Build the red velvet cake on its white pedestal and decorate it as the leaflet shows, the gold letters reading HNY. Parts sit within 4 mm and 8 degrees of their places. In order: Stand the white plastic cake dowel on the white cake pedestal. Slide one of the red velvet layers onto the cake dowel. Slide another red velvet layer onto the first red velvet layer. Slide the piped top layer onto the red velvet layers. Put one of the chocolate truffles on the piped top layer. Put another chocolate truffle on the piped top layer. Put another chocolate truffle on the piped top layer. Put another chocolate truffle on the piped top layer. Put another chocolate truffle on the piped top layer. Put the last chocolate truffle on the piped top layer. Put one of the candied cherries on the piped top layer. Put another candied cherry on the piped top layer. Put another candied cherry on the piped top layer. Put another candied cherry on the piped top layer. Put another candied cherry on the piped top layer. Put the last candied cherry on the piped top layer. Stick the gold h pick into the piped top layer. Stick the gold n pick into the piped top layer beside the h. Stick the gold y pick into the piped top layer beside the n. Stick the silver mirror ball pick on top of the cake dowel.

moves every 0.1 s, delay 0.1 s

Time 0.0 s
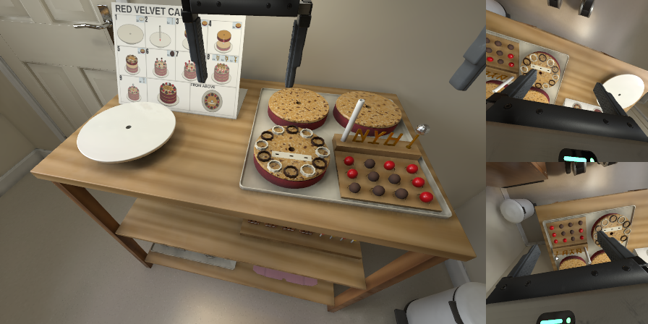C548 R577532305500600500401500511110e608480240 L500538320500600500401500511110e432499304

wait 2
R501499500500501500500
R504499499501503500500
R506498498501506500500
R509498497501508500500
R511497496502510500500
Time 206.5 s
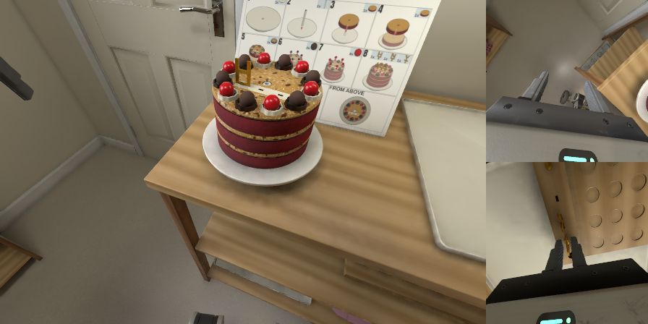C548 R663578302516598494466500406004e628521238 L405547324496597526599500515068e373525254

hold
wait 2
R500500500
R500496500
R500490500
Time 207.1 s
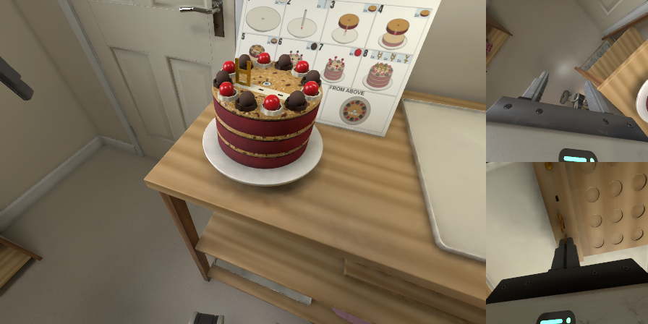C548 R663577302516598494466500406002e628521238 L404547324496597526599500515068e372525254

R500482500
R500476501
R499472501
R495471501
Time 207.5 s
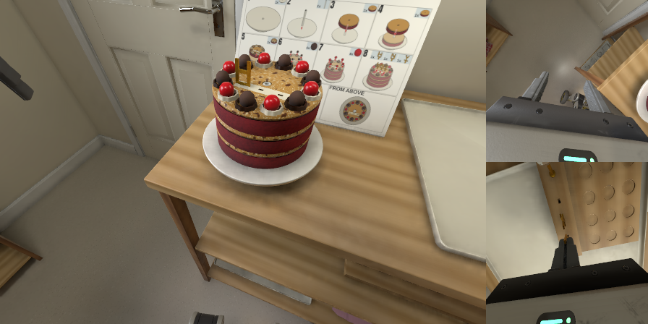C548 R663567302516598494466500406002e628519238 L404547324496597526599500515068e373525254

R483474503
R469476506500501500500
R453478509
R441480511500502500500
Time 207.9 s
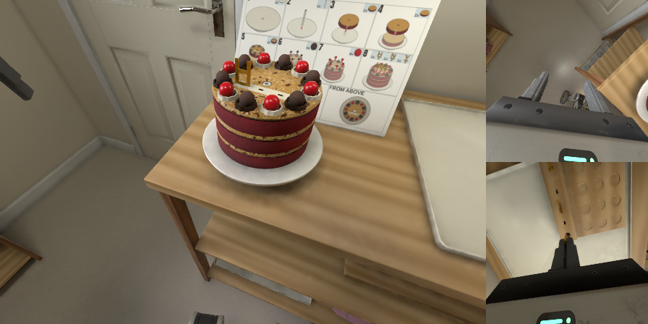C548 R653557304517598494465501406002e628517238 L405547324496597526599500515068e372525254

R436480512
R435480512499502501500
R435480512499503501500
R435480512
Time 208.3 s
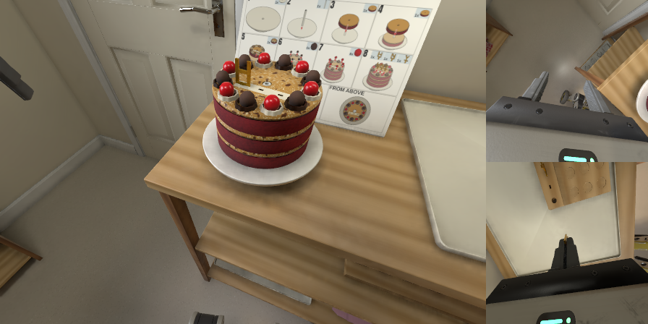C548 R622547310517598494462501407002e625511244 L405547324496597526599500515068e373525255

R435480512500502501500e485478525
R435480512e479470525
R435480513500502501500e474466526
R435480513500502501500e468464525
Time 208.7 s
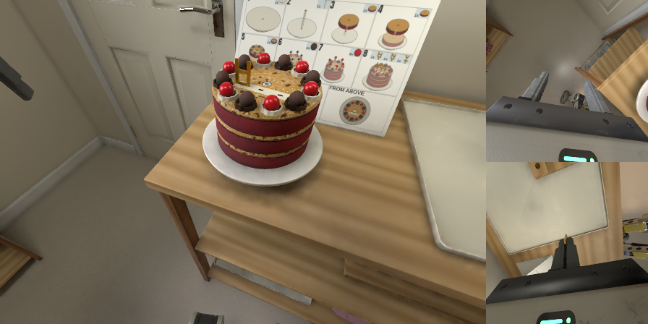C548 R594538315517598493460501408002e616499255 L405547324496597526599500515068e373525254

R434481513500502501500e463466526
R434482513500503501500e458467524
R434483513e455471523
R434484513500502501500e450473521
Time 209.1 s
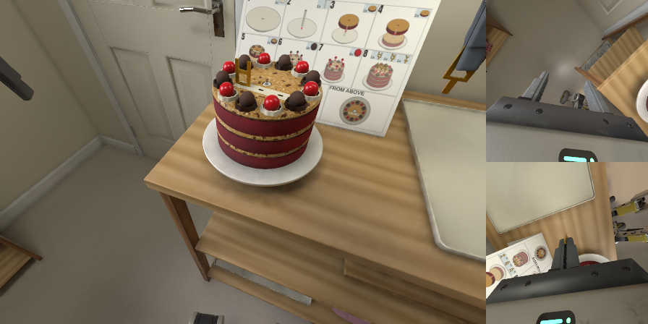C548 R569531319517598492457500410002e603487264 L405547324496597526599500515068e373525254

R434487513500502501500e447479520
R434490513501502501500
R434495512500502501500e443492518
R434499512500502500500e441496516
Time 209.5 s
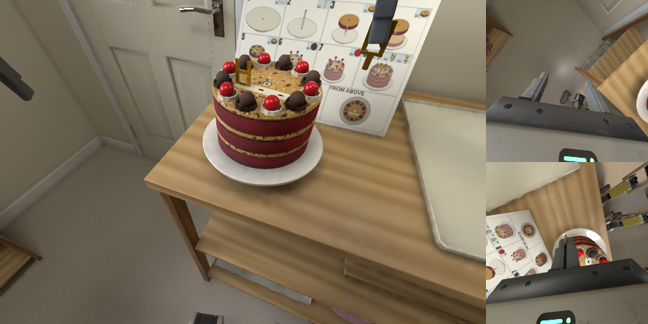C548 R539526325516598492454500411002e580478273 L405547324496597526599500515068e373525254

R439506512501502500500e447504516
R447514511
R460519509500501501500
R471521506
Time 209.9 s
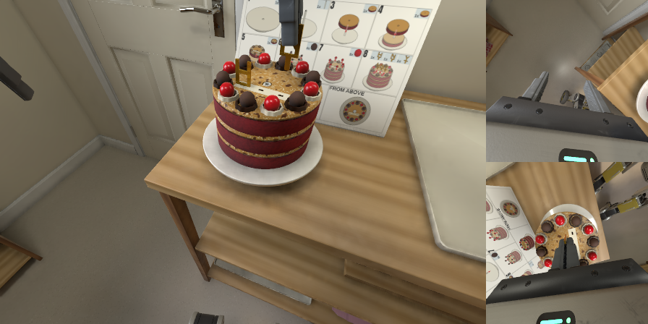C548 R512531330516598491452500412002e553481282 L405547324496597526599500515068e373525254

R483517503
R492511502
R497505501
hold
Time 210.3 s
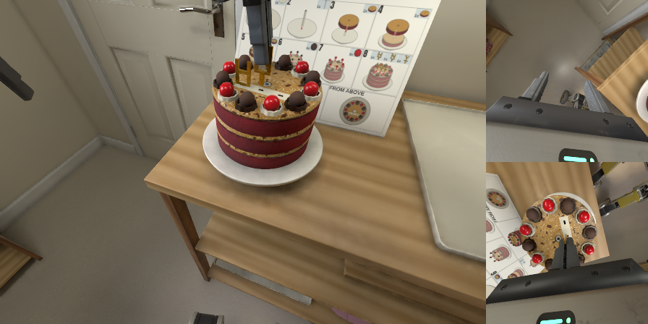C548 R507536331515598491452500412002e549484284 L405547324496597526599500515068e372525254

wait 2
R501501500
R501503500501501500500
R500504500
R500503500
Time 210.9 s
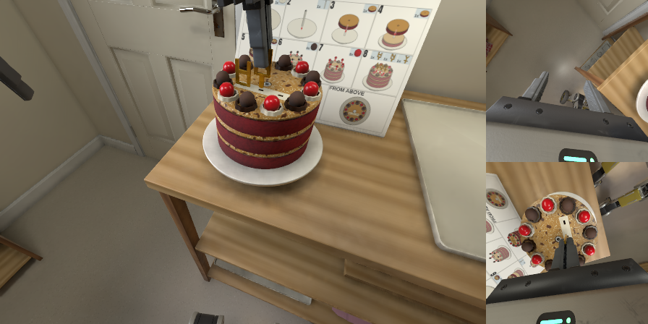C548 R507537331515599492451500413002e550484284 L405547324496597526599500515068e372525254

R500504500
R500504500
R500503500
hold
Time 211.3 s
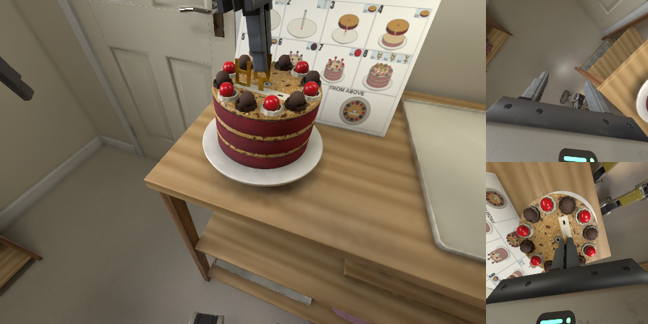C548 R507538331515599492451500413002e550484284 L405547324496597526599500515068e372525254

R500501500
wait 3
R500501500
hold
R501503500
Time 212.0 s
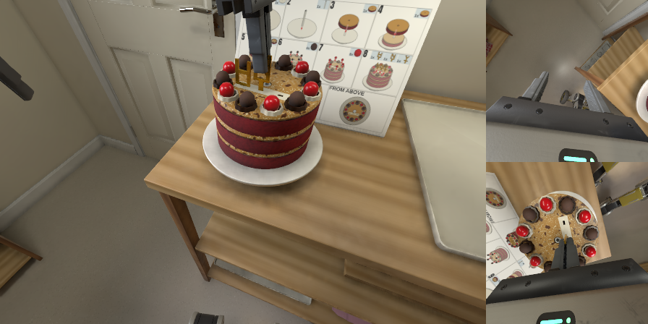C548 R507539331515599492451500413002e550484284 L405547324496597526599500515068e373525254

R500504500
R500505500
R500506500
R500506500
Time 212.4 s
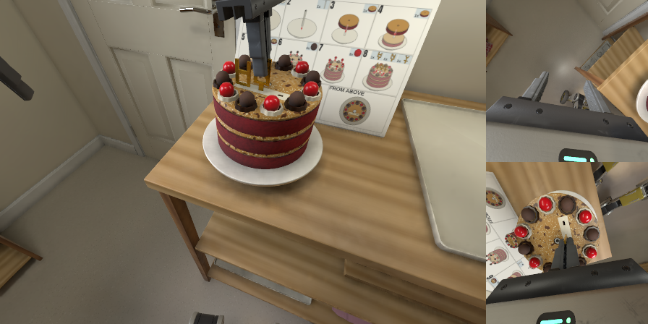C548 R507541331515599492451500413002e550485284 L405547324496597526599500515068e373525254

R500505500
R500504500
R500503500
R500502500
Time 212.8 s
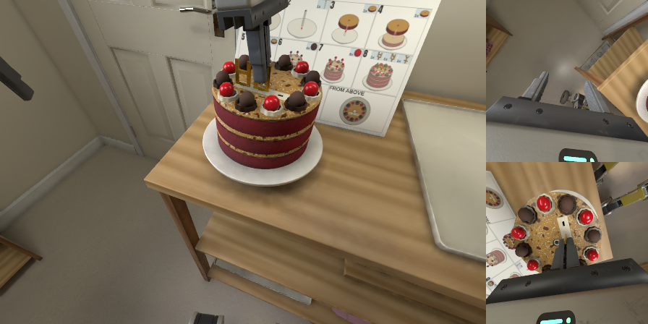C548 R507543331515599492451500413002e551485285 L405547324496597526599500515068e373525254

hold
hold
R500501500500500500511
hold
hold
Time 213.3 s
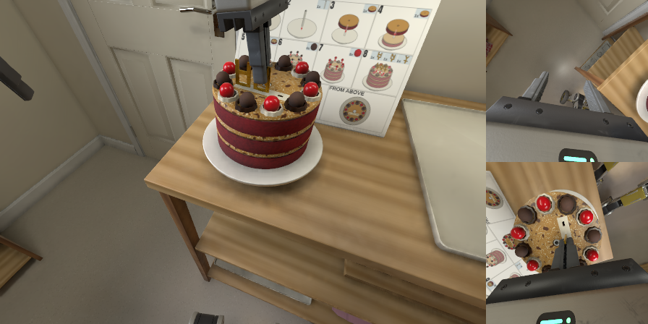C548 R507543331515599492451500413013e551485285 L405547324496597526599500515068e373525254

hold
R500497500
R500491500
R501483500
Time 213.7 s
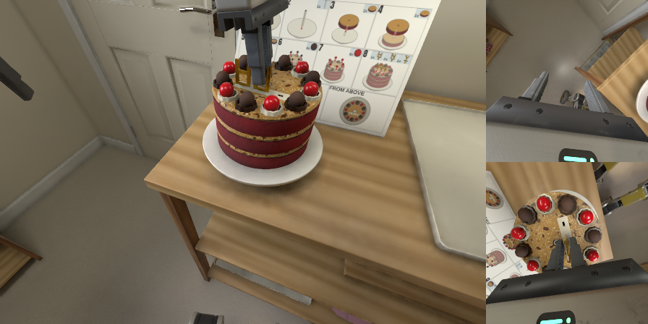C548 R508541331515599492451500413013e551485284 L404547324496597526599500515068e372525254

R502475499
R509474498
R519478496500499500500
R533486493
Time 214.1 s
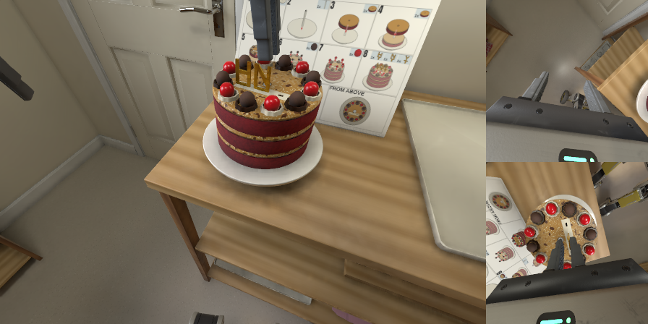C548 R511532330515599492451501413013e551483283 L405547324496597526599500515068e373525254

R546496491500499500500
R556505490499498500500
R561511488499498500500
R564515487500498499500
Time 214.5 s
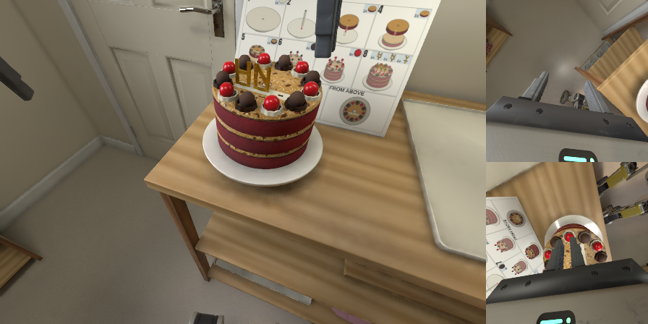C548 R532532326515599492453500412013e568478277 L404547324496597526599500515068e373525254

R565515487500498499500
R564515487500498500500e547507475
R565514487500498500500e544510473
R565514487499498499503e542514473
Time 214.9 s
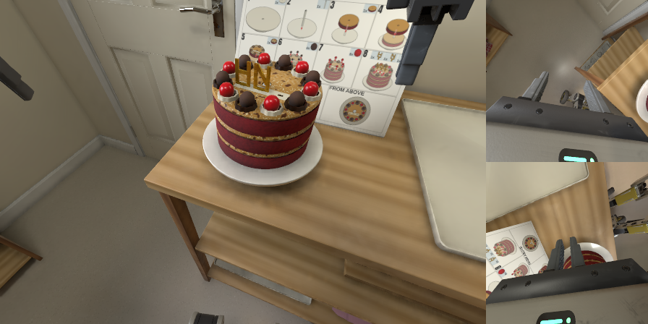C548 R560538320515599493456501410013e592480267 L404547324496597526599500515068e372525254

R565513487499498499500e540519473
R565512488500498500500e540528473
R565512487500498500500e536530473
R566513487499498499500e532533474
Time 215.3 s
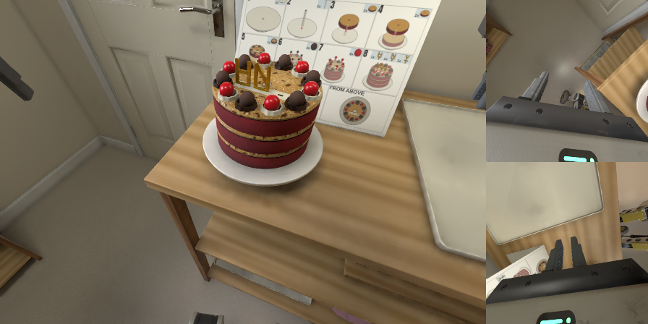C548 R592545314515599493459500409016e614492252 L404547324496597526599500515068e372525254

R566512487500498499500e527533476
R566513488
R565513488500498499500
R565514487e514528482
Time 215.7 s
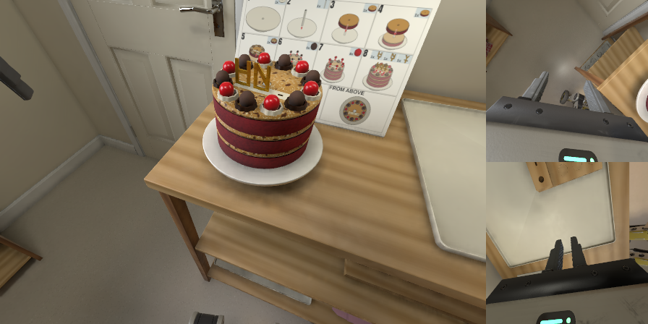C548 R621551308515599494462500407016e624506241 L404546324496597526599500515068e372525254

R565516487500498499500e511526486
R566518488e507521489
R565519488500498499500
R563520488
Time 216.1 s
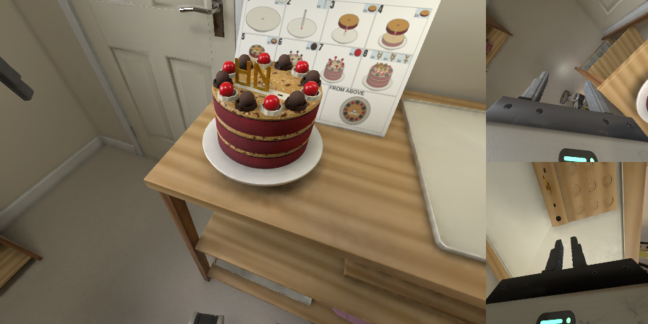C548 R646558303515599494464500407016e627514237 L404547324496597526599500515068e372525254

R560520489500498499500
R550517491
R534512494500499499500
R520506498
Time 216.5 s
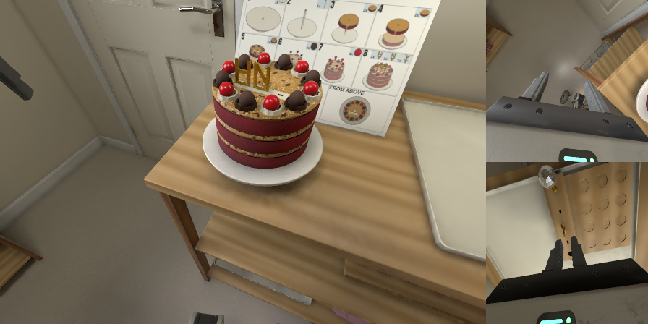C548 R670567298515599494467500406016e628518238 L404546324496597526599500515068e372525254

R508502500
hold
hold
hold
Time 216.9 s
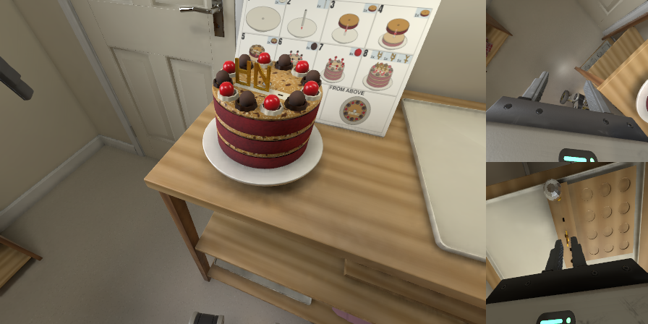C548 R673567298516599494467500406016e628518239 L405547324496597526599500515068e373525255

R501502501
R501506501e501506501
R500511501500501500500e501507500
R501515501e501506502
R500516501500501500500
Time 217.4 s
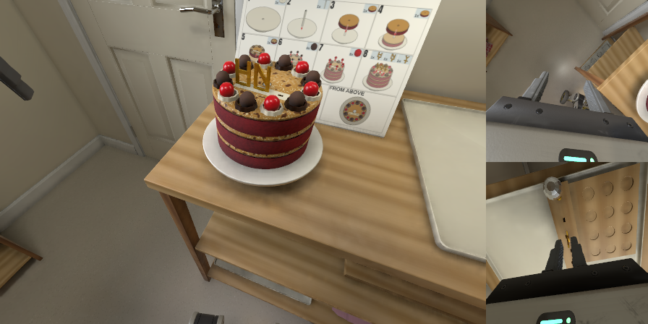C548 R673570298516599494467500406016e628520239 L405547324496597526599500515068e372525254

R500516500
R500513499
R500509500500500500484
hold
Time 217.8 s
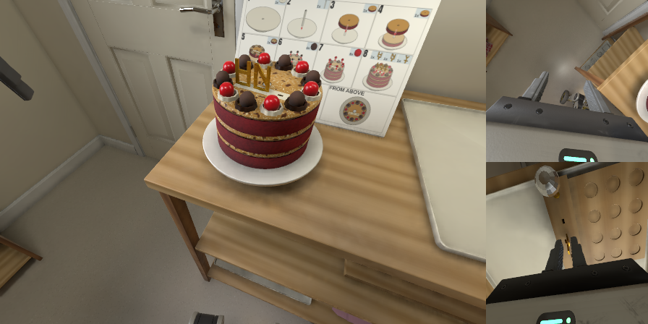C548 R673577299516599494466500406016e628522239 L404547324496597526599500515068e372525254

hold
hold
hold
hold
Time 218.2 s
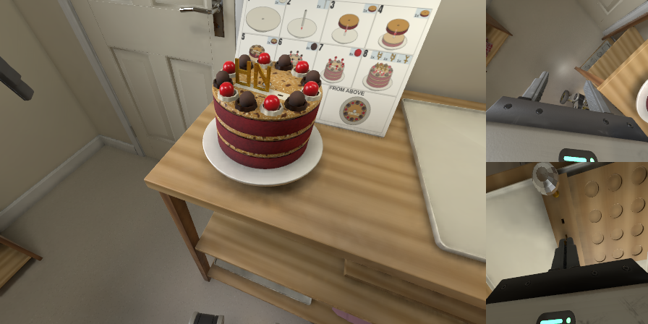C548 R673578299516598494466500406002e628522239 L404547324496597526599500515068e373525254

R500499500
R500496500
R500491500
R500483500
R500476500
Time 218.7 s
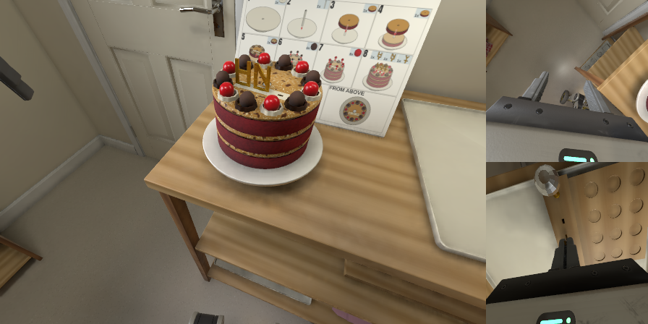C548 R673575299516598494466500406002e628521239 L405547324496597526599500515068e372525254

R499472500
R495472501
R483475505
R469479509
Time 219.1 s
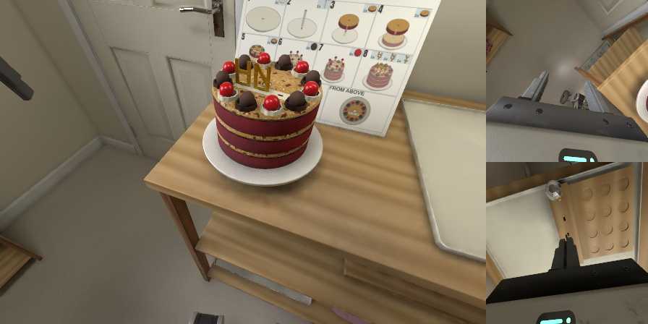C548 R672564299516599494466500406002e628519240 L405547324496597526599500515068e373525254

R453484512500501500500
R441487514500502500500
R435488514500502501500e498492502
R434489513500502501500e496487507
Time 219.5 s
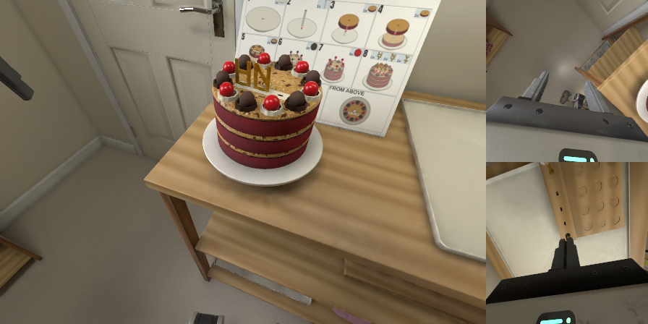C548 R649555305517598494464501407002e627516239 L405547324496597526599500515068e372525255

R434488512499502501500e495488512
R433488511499502501500e493487517
R433488511
R433486510500502501500
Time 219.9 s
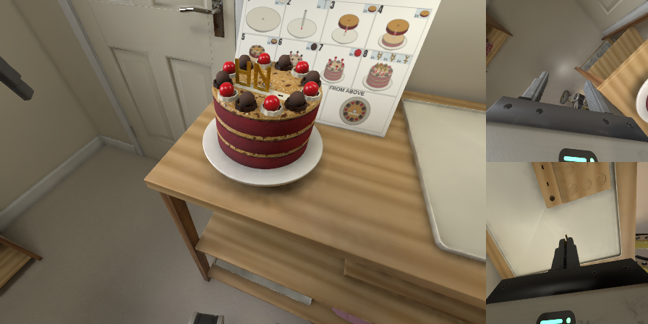C548 R624551309517598493462500407002e625512243 L405547324496597526599500515068e372525255

R433485509
R433485509500502501500e479473527
R433484509e474467526
R433482508500502501500e468465525
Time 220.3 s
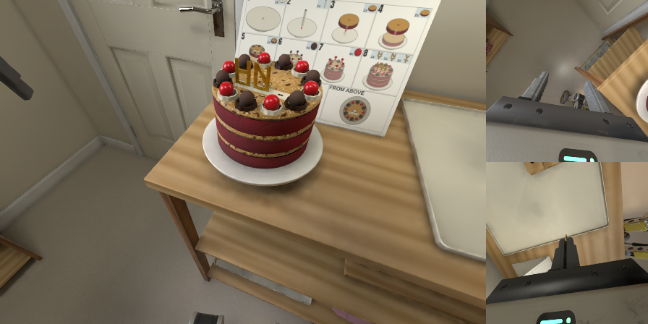C548 R595544313517598493460501408002e618503254 L405546324496597526599500515068e372525255

R433482507e463466524
R433481507500502501500e456464522
R434480508500502501500e453468521
R434480508500502501500e448471518
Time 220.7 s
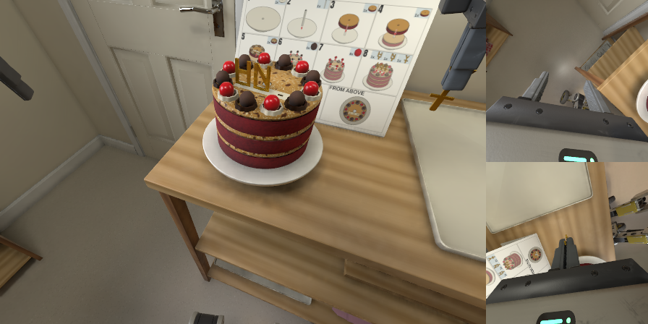C548 R562535316517598493457501410002e597484267 L405547324496597526599500515068e373525254

R434482509500502501500e445476517
R435485510500503501500e442480514
R437493513500503501500e443490515
R443502515501502501500e448501518
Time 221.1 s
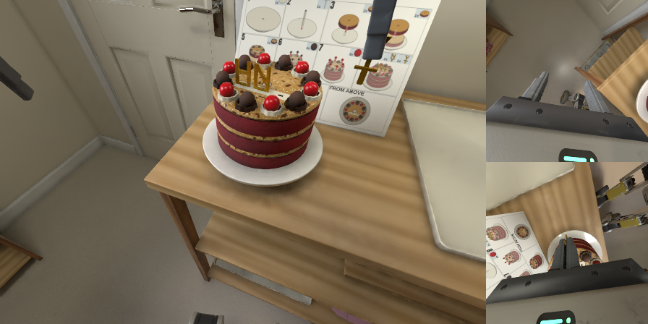C548 R537528320516598492454500411002e578476272 L405547324496597526599500515068e373525254

R456513514500502501500
R470519512
R483518508
R493513505
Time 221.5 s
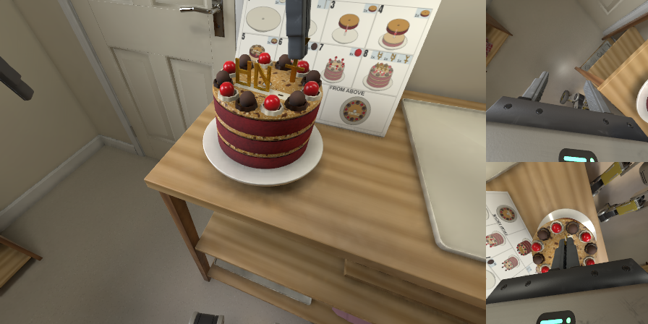C548 R517532325516598491452499412002e560479279 L405547324496597526599500515068e373525254

R498506502
hold
hold
R500501500
R501502500
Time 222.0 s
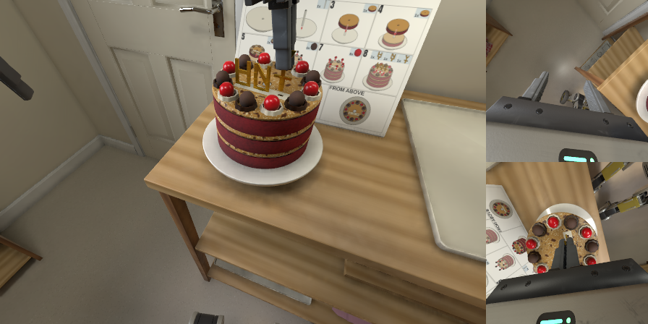C548 R515536327515598491452500412002e558480281 L405547324496597526599500515068e373525254

R501503500501501500500
R500503499
R500503499
R500504500
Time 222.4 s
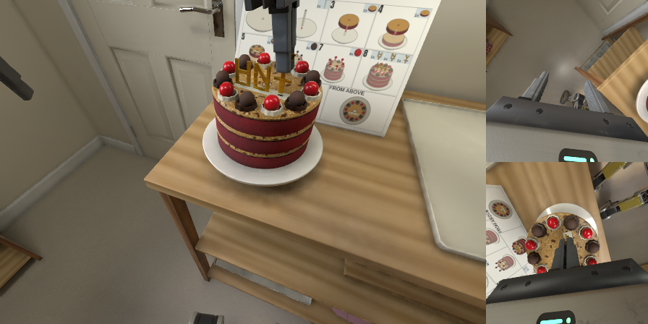C548 R515537326515599492451500413002e559480281 L405547324496597526599500515068e373525254

R501504500
R501503500
R500502500
hold
